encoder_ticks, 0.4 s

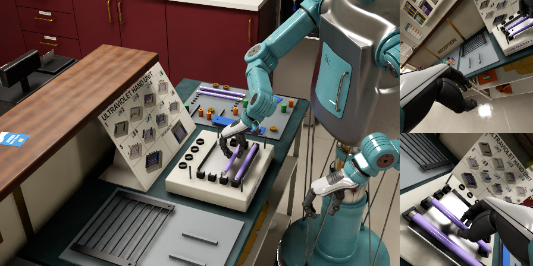R joints 58 0 -82 80 23 -102 109, 455 17 101, -9 6 -99, 81 -58 -10, 15, tips 15 33 124, 24 63 125, 6 63 125. L joints -24 48 36 124 62 -72 -5, 349 441 203, 0 0 -100, -98 18 0, 30, tips 15 -24 124, 23 -69 125, 7 -70 125. Torso joints 360. Base. Camera 845 1267 1070, -18 -81 -56, -97 23 -2
2706,2049,1120,2961,2309,886,3290,15,15,33,124,24,63,125,6,63,125,1779,2590,2459,3462,2752,1225,1993,30,15,-24,124,23,-69,125,7,-70,125,360,0,0,2048

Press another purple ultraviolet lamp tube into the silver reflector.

2701,2047,1118,2949,2304,896,3289,17,15,30,124,24,63,125,6,63,125,1779,2590,2459,3462,2752,1225,1993,30,15,-25,124,23,-69,125,7,-70,125,360,0,0,2048
